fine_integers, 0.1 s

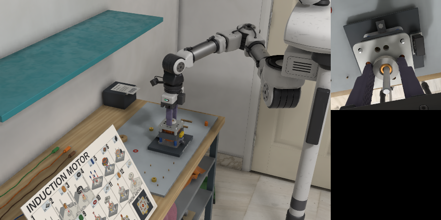R 620 11 940, 1 1 -100, -1 -100 -1, 35. Base. Camera 102 1380 1733, 33 -83 -46, -93 -38 2
61984,1120,93974,-31343,163,-124,3456,0,0,0

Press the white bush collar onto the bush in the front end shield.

61991,1121,93574,-31354,192,-27,2402,-15,10,0
